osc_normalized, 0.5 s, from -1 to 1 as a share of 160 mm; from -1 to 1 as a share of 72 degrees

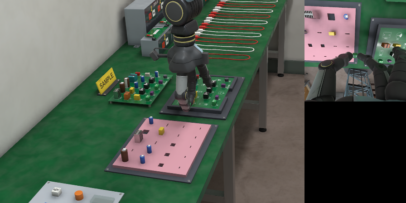R 538 194 69, 0 1 -100, 19 -98 -1, 12, tips 0 -19 176, 30 110 167, 0 16 178, -30 116 165. Camera -110 1329 736, 50 -74 -45, -85 -52 -9

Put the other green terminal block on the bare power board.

[-0.026, -0.714, 0.009, 0.000, 0.000, 0.000, 1.00, 0.000, 0.000, 0.000, 0.000, 0.000, 0.000, 0.000, 0.000, 0.000, 0.000, 0.000, 0.000]
